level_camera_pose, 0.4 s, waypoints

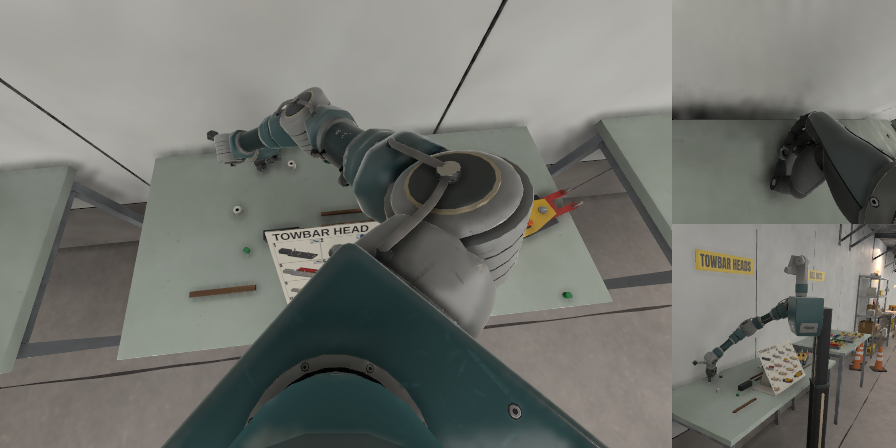R -242 736 521, 2 100 -1, 55 0 84, 16, tips 17 25 107, 17 68 108, 6 44 74, -10 40 66, -22 39 60. Base. Head -49 69. Camera 732, 0 93 36, 100 0 0
R440684380502600499555500584016t500500500i500500500m500500500r500500500l500500500 B500500500 E500500

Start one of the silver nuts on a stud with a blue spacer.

R440684380502600499554500584009t501505499i501494500
